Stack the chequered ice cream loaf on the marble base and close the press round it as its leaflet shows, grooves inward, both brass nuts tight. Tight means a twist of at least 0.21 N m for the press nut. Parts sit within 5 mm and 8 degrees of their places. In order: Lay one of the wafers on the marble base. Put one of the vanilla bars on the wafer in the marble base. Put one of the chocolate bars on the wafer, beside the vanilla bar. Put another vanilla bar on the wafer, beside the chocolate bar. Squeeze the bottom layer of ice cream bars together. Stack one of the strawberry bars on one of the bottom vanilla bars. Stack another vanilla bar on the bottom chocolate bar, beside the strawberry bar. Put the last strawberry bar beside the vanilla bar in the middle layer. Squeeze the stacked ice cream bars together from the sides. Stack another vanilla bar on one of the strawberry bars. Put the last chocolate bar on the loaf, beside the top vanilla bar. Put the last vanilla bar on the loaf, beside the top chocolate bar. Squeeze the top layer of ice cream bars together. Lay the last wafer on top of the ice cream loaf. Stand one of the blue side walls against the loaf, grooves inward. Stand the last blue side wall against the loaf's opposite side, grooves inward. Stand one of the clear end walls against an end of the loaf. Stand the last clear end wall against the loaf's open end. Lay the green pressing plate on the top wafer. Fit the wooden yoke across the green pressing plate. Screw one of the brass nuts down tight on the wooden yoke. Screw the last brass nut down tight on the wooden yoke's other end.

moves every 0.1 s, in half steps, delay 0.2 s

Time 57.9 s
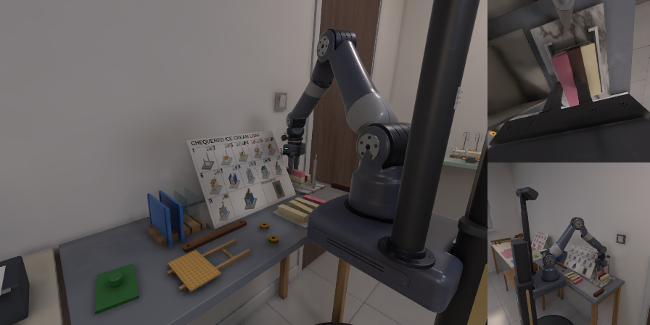C515 R561574502500600501574499567028e577456444

R502482454
R505494424500500500509
R505506397
R506516383
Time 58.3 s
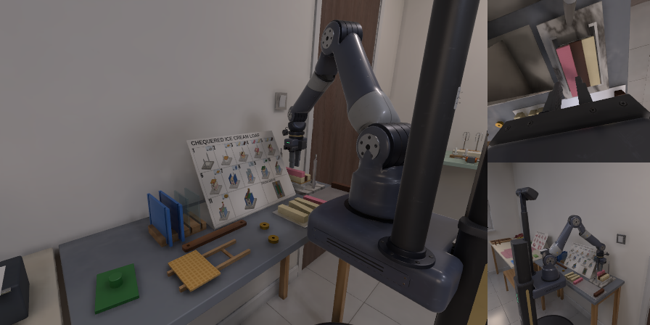C515 R561570495499600501574500567029e578450437

R506524381
R508530384
R506532392
R505530401
